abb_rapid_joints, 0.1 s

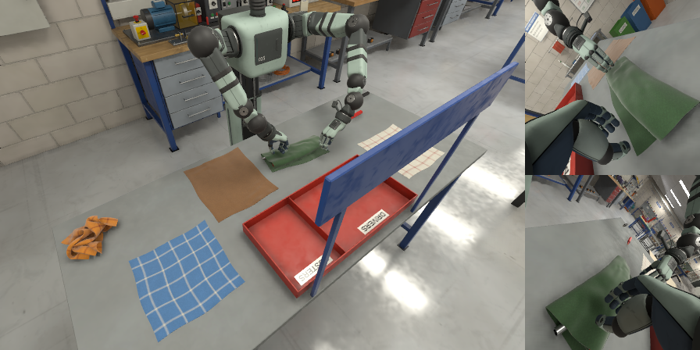R joints 123 33 11 108 -9 -24 -103, 434 -183 56, 0 0 -100, 7 100 0, 20, tips 13 23 105, 18 56 105, 3 55 105, -10 55 102. L joints 105 13 37 80 1 -29 -91, 521 15 47, 0 -1 -100, -2 100 -1, 26, tips 13 -20 104, 17 -59 105, 4 -59 105, -10 -59 102. Torso joints 783. Base. Camera 1077 -709 770, -57 40 -72, 59 81 -1
T_ROB_R: MoveAbsJ [122.9,32.9,11.0,107.7,-9.3,-23.6,-103.2], vmax, fine, tool0;
T_ROB_R: g_MoveTo 20.5;
T_ROB_R: Set_thumb [12.6,22.6,104.6];
T_ROB_R: Set_index [17.9,56.0,105.0];
T_ROB_R: Set_middle [3.5,55.4,105.0];
T_ROB_R: Set_ring [-10.4,54.8,102.5];
T_ROB_L: MoveAbsJ [104.6,12.6,36.7,79.7,1.1,-28.8,-90.8], vmax, fine, tool0;
T_ROB_L: g_MoveTo 26.0;
T_ROB_L: Set_thumb [12.6,-20.2,104.1];
T_ROB_L: Set_index [17.4,-58.8,105.2];
T_ROB_L: Set_middle [3.6,-58.7,105.0];
T_ROB_L: Set_ring [-10.4,-59.0,102.3];
Set_torso [783.1];
Set_base [0.0,0.0,0.0];

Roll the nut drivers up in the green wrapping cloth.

T_ROB_R: MoveAbsJ [124.1,35.1,10.7,109.8,-8.5,-19.0,-98.8], vmax, fine, tool0;
T_ROB_R: g_MoveTo 19.0;
T_ROB_R: Set_thumb [12.5,24.2,104.7];
T_ROB_R: Set_index [17.9,55.8,105.5];
T_ROB_R: Set_middle [3.5,54.9,104.7];
T_ROB_R: Set_ring [-10.4,55.1,102.0];
T_ROB_L: MoveAbsJ [104.0,12.4,36.5,79.4,0.8,-28.5,-91.1], vmax, fine, tool0;
T_ROB_L: g_MoveTo 26.2;
T_ROB_L: Set_thumb [12.8,-20.5,104.3];
T_ROB_L: Set_index [17.4,-58.9,105.1];
T_ROB_L: Set_middle [3.6,-58.7,105.1];
T_ROB_L: Set_ring [-10.4,-58.9,102.3];
